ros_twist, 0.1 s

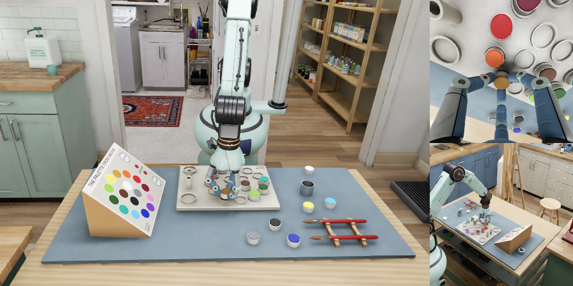R 474 -77 55, 1 0 -100, 1 100 0, 25, tips 0 -20 145, 18 11 145, -18 10 146. Base. Camera 1213 -171 591, -89 7 -45, 6 100 3

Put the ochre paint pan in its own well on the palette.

twist: {linear: {x: 0.005, y: 0.004, z: -0.005}, angular: {x: 0.00, y: 0.00, z: 0.00}}
gripper: {position: 0.010}
thumb: {thumb_x: 0.000, thumb_y: 0.000, thumb_z: 0.000}
index: {index_x: 0.000, index_y: 0.000, index_z: 0.000}
middle: {middle_x: 0.000, middle_y: 0.000, middle_z: 0.000}
cmd_vel: {linear: {x: 0.000, y: 0.000}, angular: {z: 0.00}}
